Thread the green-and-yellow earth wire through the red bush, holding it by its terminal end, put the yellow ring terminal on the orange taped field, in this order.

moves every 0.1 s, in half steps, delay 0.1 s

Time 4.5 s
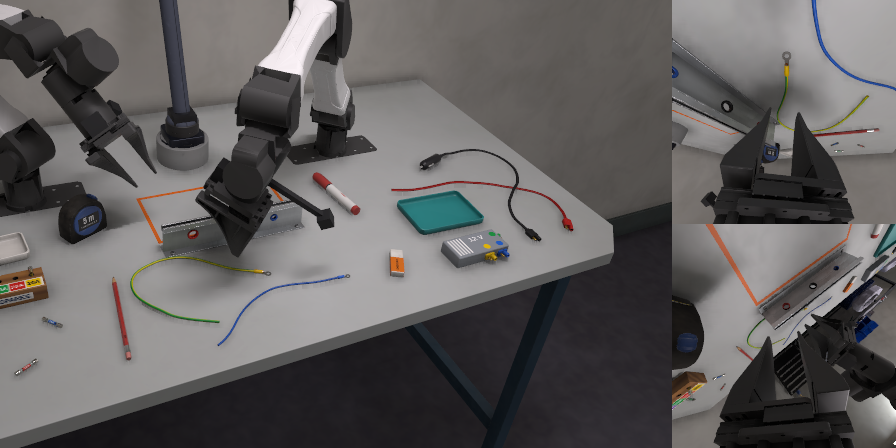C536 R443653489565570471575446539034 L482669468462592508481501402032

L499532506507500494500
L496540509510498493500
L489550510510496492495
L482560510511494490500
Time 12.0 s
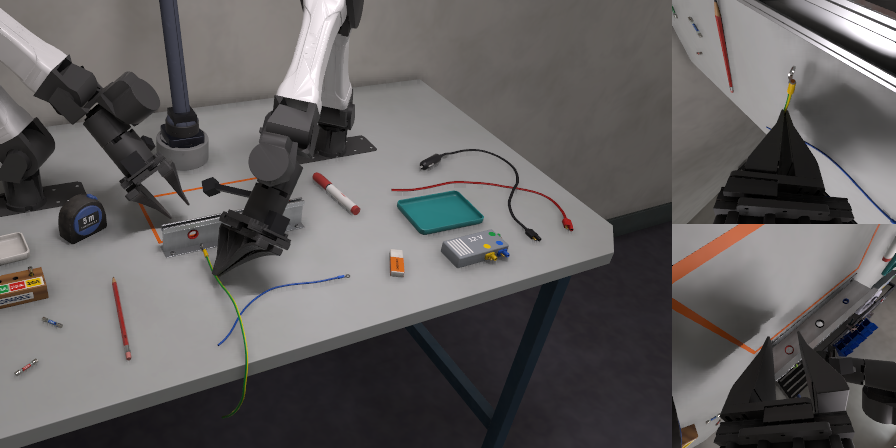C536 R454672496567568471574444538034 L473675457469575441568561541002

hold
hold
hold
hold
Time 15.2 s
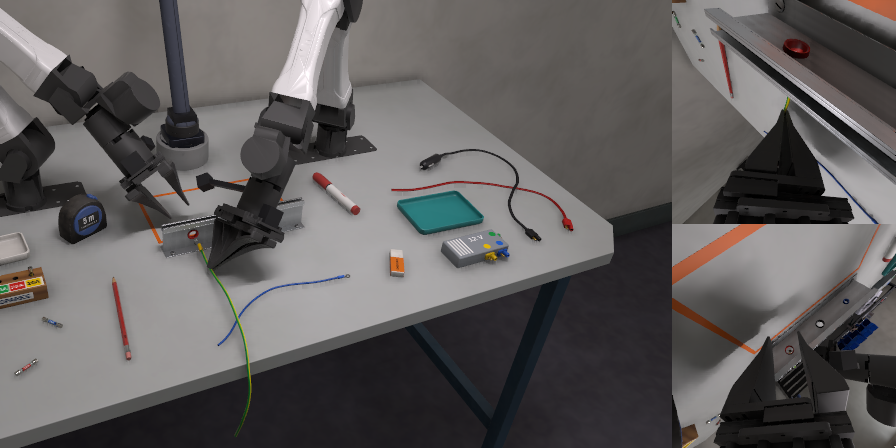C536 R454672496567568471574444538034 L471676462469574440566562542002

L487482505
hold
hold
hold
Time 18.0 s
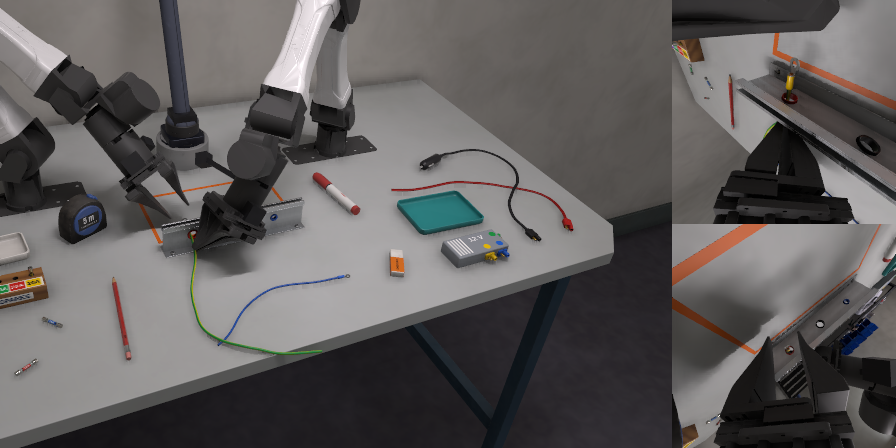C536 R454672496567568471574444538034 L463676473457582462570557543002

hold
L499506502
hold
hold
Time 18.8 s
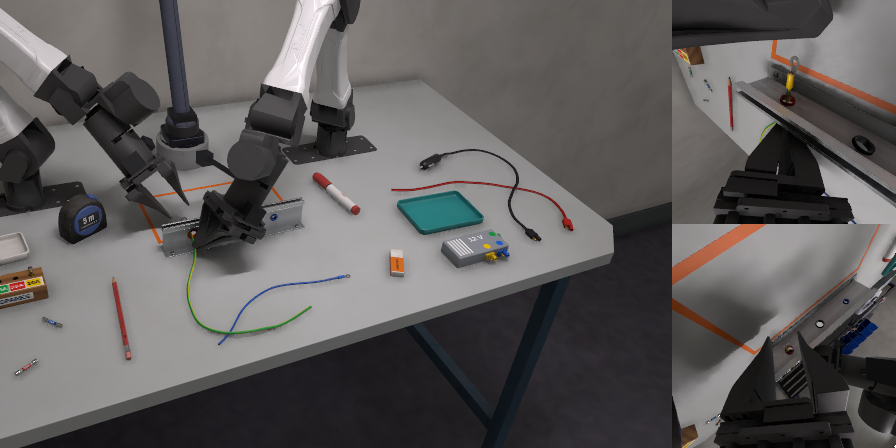C536 R455672495567568470574444538031 L463676474456582463570557543002

R517510448484514492500
R521506446484512492497
R531496448487506490500
R537484453490502489500
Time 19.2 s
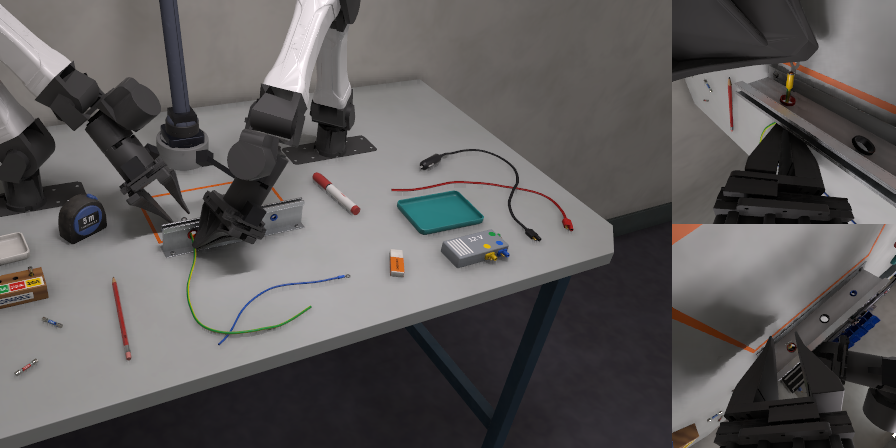C536 R456673490566566464575444536028 L463676474456582463570557543002

R538478460492500488500
R538472471
hold
hold
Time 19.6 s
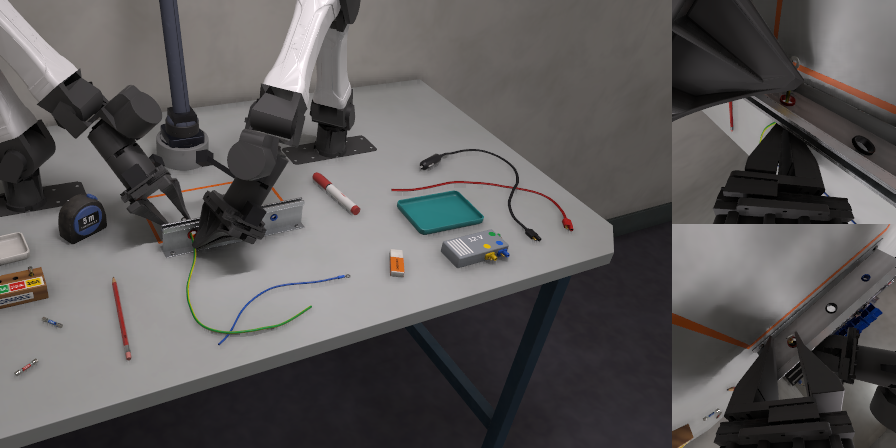C536 R458674485566564460575444536028 L463676474456582463570557543002

R528470493
hold
hold
hold
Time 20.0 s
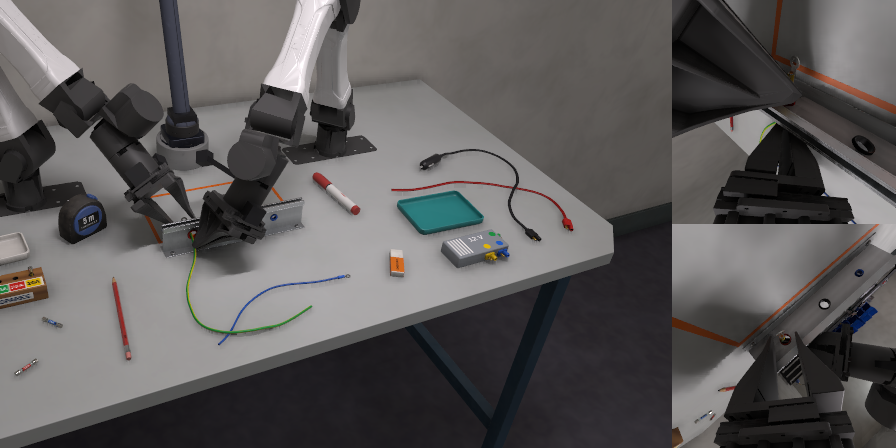C536 R460672484568562461573443537028 L463676474456582463570557543002

R509494500
R503502503499498497500
R499508506500500500500
R497514507
R493516506
R493516506501502503497
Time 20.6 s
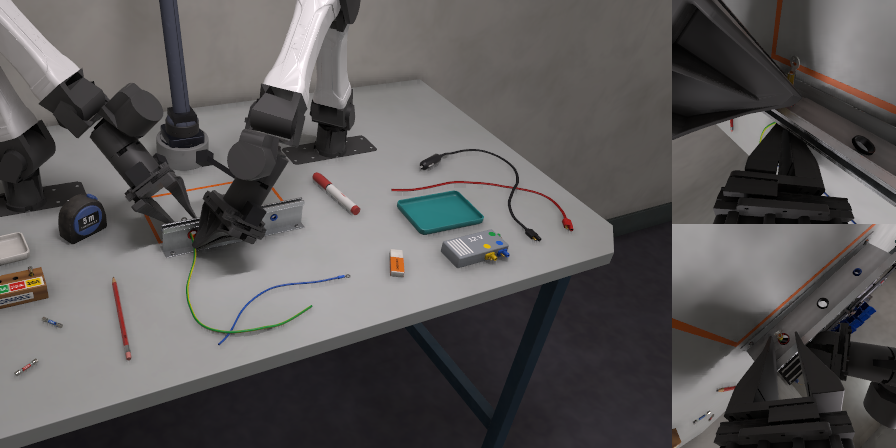C536 R460672485569561461573442538028 L463676474456582463570557543002

hold
R495512502499502502497
hold
R496512500499502502497
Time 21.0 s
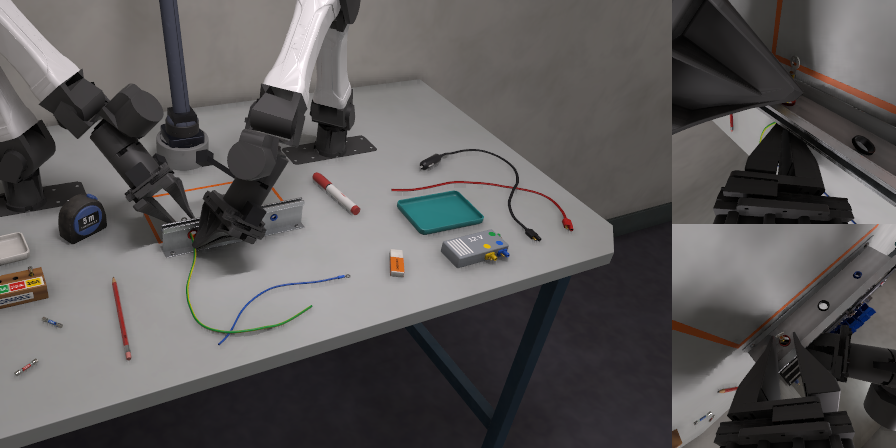C536 R460672485569562461573443538024 L463676474456582463570557543002

hold
R495512502499502502497
R495510502
R495510502500502500497
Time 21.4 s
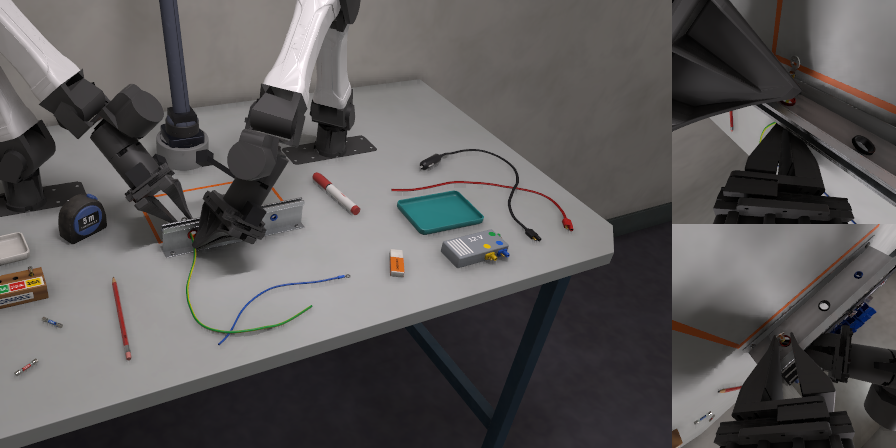C536 R460672485568562461573443538018 L463676474456582463570557543002

hold
R496510500502502501497
hold
R496508500500502500497
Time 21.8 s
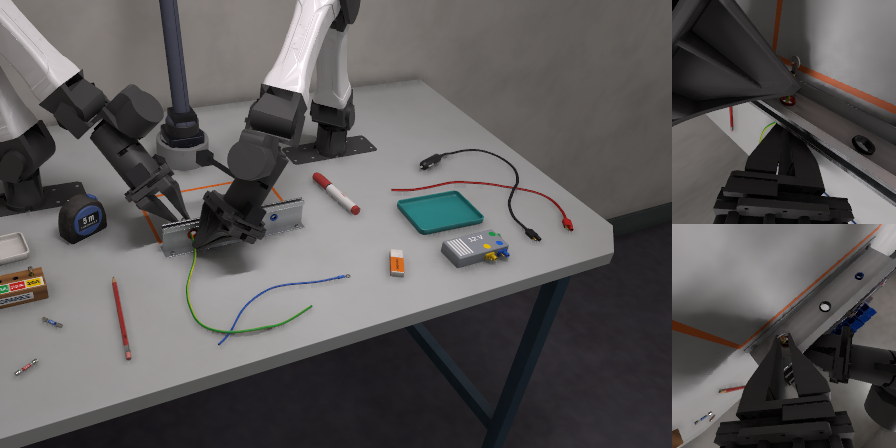C536 R460673485568562461573443538012 L463676474456582463570557543002

hold
R497506501500502500497
hold
hold
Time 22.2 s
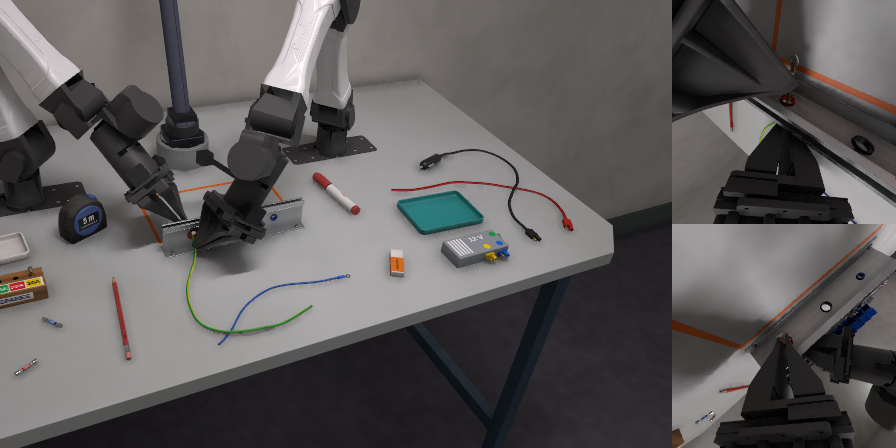C536 R460673485568562461573443538005 L463676474456582463570557543002

hold
L500506500504502502517
R498504499500502500508
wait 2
L500500500502502501500
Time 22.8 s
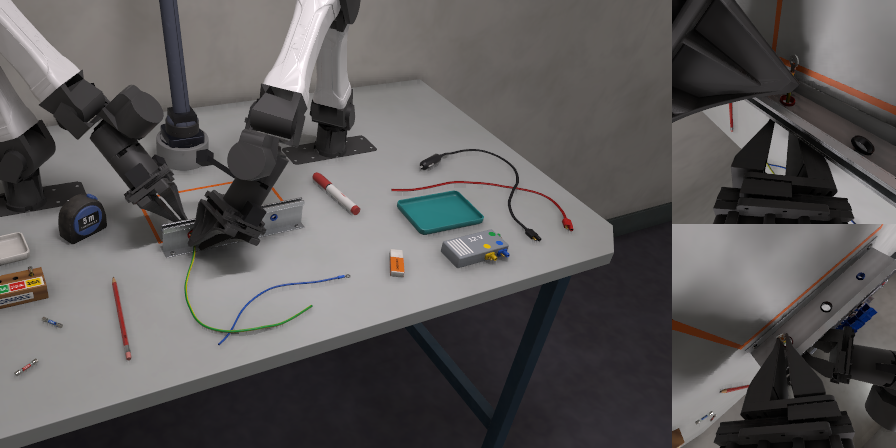C536 R460673485568562461573443538006 L463676474456582463570557543019

L501492498499502502500
L504480495497502501500
L509466491495502502500
R499500502500500500500 L521452492493502501504
R499492506497498501500 L540436494492504498500
R499488513494496504500 L562416495488506492511
R494484522490492507500 L584398499483512484500
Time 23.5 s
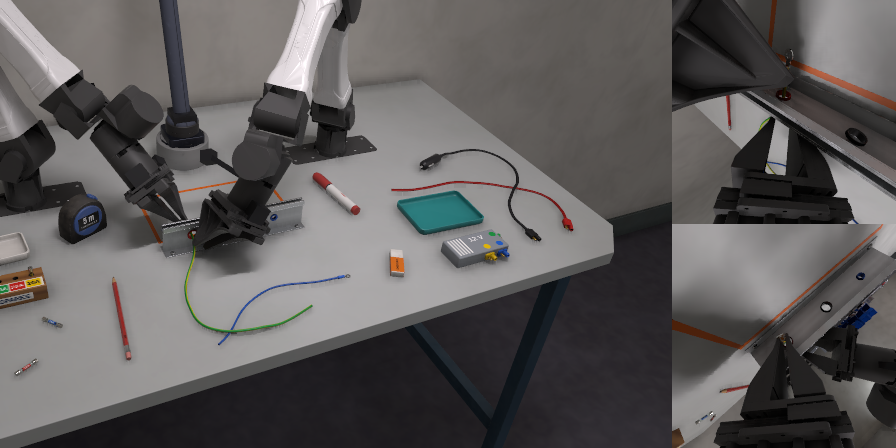C536 R460673486568562461573444538006 L467674474457583463571556543019

R488484530485488513500 L608392506479518473517
R485484533481484518500 L628394515477524463500
R481488535478480525500 L645402525478528452506
R479494536473476534500 L654410534479530446500
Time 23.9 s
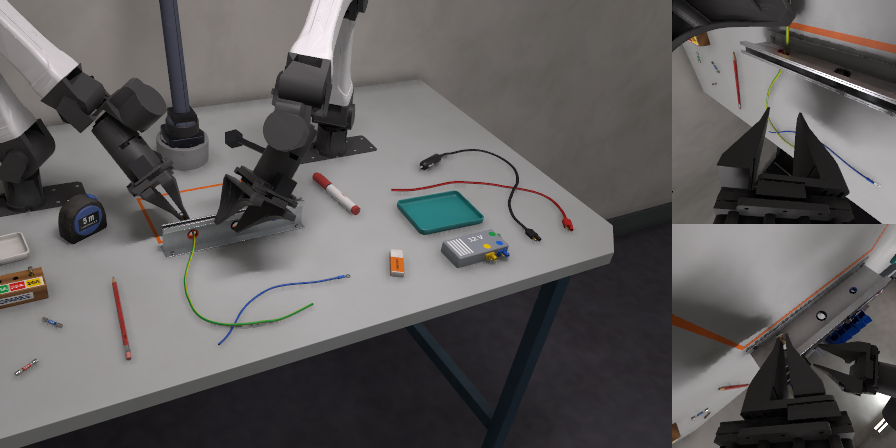C536 R459672491568564463573449545006 L480661473463582457578553533042

R476502537470474541500 L658416540478532443503
R476506537466472544500 L655418541479532444500
R477512536465472548500 L638424540482530448500
R476514533465472548500 L613436532485526456500
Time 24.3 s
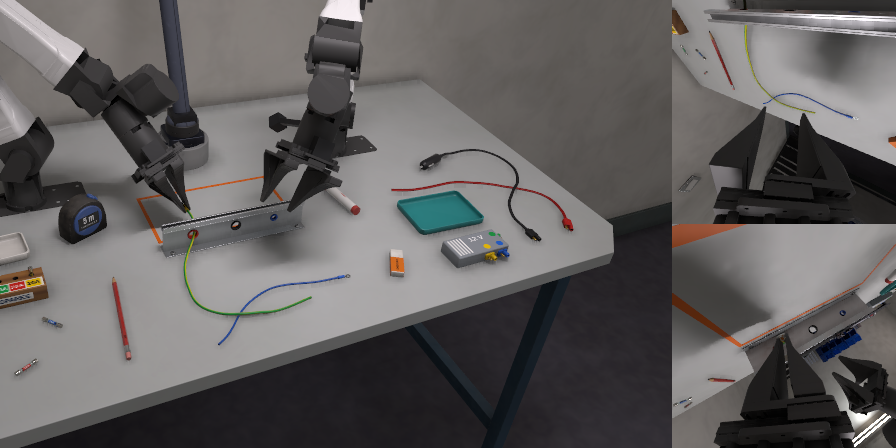C536 R457672498563569464573465559006 L500651476476584452590538521045

R475510526467476542500 L579452523489522466500
R479504517471480535500 L551468519
R481500509478486525500 L529478513497512483500
hold
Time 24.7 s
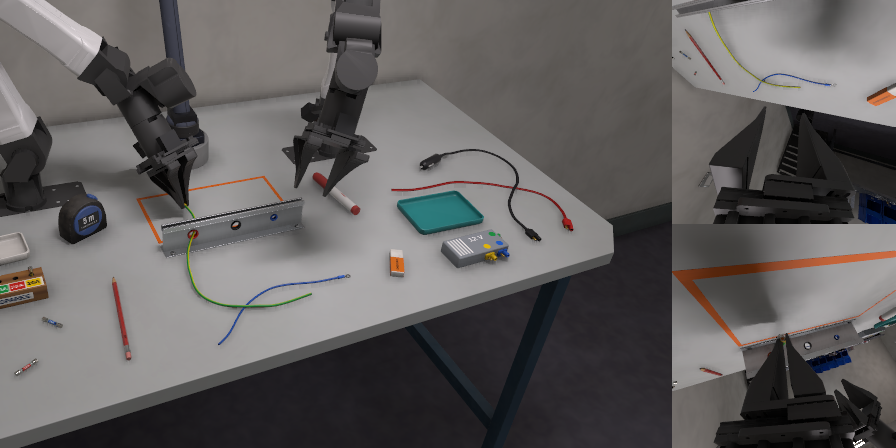C536 R455673502555575463570483570006 L508647479482585451595527512045

hold
hold
hold
hold
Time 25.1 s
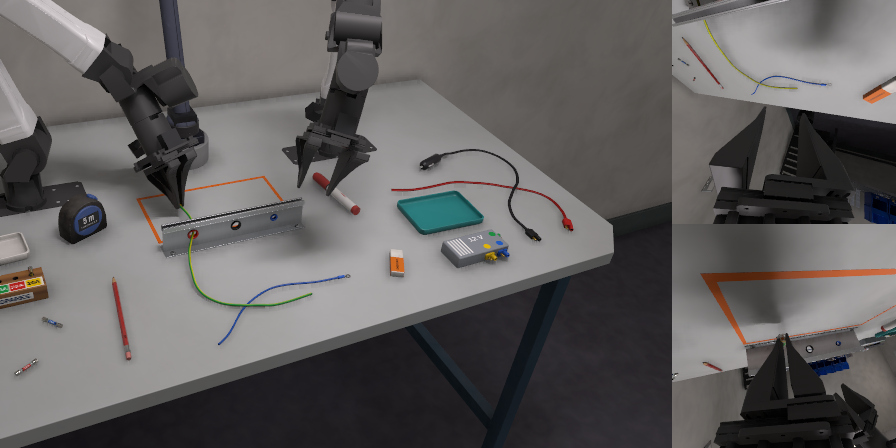C536 R453674502552576461570488571006 L509647479483586452596525511045

hold
R504500502
R501508503497496503500
R499518506497494503500
R497526507497490501500
R498530510497488501500
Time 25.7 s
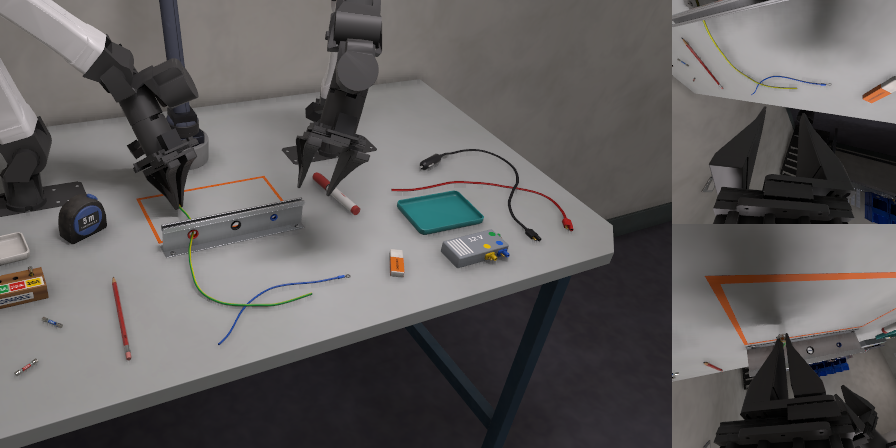C536 R453675502552576461569489571006 L509647479483586452596525510045

R496532509499486502500
R496530509498486504500
R499524511
hold
